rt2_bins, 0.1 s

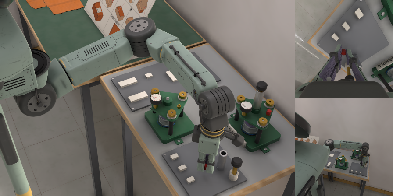R 576 -393 57, 0 0 -100, 72 69 0, 12. Base. Camera 64 -927 1005, 37 62 -69, 86 -50 1

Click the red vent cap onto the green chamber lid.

0 131 143 135 128 128 126 240 128 128 128
